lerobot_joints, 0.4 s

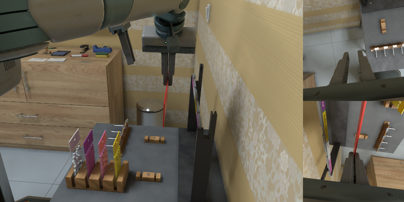R joints 104 27 -95 87 -64 71 -33, 657 -19 284, -1 43 -90, -100 -1 1, 2. L joints 126 53 -114 133 94 -77 77, 498 253 259, 25 0 -97, 0 -100 0, 24. Torso joints 688. Base. Camera 683 -710 540, -10 90 -42, 99 11 1
{"right_j1.pos": 104.5, "right_j2.pos": 26.7, "right_j3.pos": -95.2, "right_j4.pos": 86.5, "right_j5.pos": -63.7, "right_j6.pos": 70.6, "right_j7.pos": -32.8, "right_grip.pos": 2, "left_j1.pos": 125.6, "left_j2.pos": 53.1, "left_j3.pos": -113.7, "left_j4.pos": 133.3, "left_j5.pos": 94.3, "left_j6.pos": -76.9, "left_j7.pos": 77.3, "left_grip.pos": 19, "t1.pos": 688.4, "forward.pos": 0.0, "left.pos": 0.0, "turn_left.pos": 0.0}

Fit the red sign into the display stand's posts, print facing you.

{"right_j1.pos": 107.1, "right_j2.pos": 18.0, "right_j3.pos": -93.2, "right_j4.pos": 62.4, "right_j5.pos": -58.6, "right_j6.pos": 81.4, "right_j7.pos": -45.1, "right_grip.pos": 0, "left_j1.pos": 125.7, "left_j2.pos": 53.1, "left_j3.pos": -113.6, "left_j4.pos": 133.2, "left_j5.pos": 94.4, "left_j6.pos": -76.9, "left_j7.pos": 77.2, "left_grip.pos": 19, "t1.pos": 687.7, "forward.pos": 0.0, "left.pos": 0.0, "turn_left.pos": 0.0}
